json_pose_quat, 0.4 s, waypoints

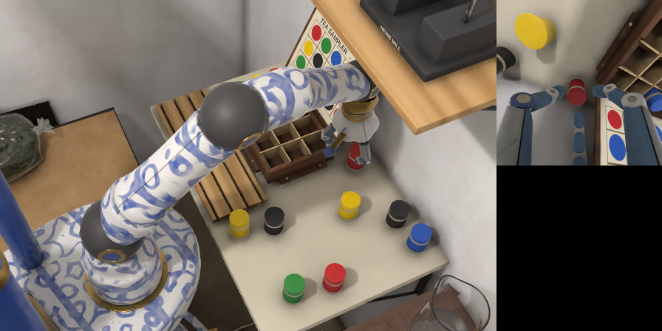R 590 -107 961, 17 5 -98, 35 93 10, 49, tips 0 -33 147, 28 16 146, -28 16 146. Base. Camera -132 -556 2054, 39 42 -82, 74 -67 1
{"arm": {"position": [0.590, -0.107, 0.961], "rotation": [0.079, 0.180, 0.980, 0.039], "gripper": 0.049, "thumb": [0.000, -0.033, 0.147], "index": [0.028, 0.016, 0.146], "middle": [-0.028, 0.016, 0.146]}, "base": [0.000, 0.000, 0.000]}

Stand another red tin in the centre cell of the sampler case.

{"arm": {"position": [0.613, -0.109, 0.946], "rotation": [0.085, 0.190, 0.977, 0.038], "thumb": [0.000, -0.032, 0.146]}}
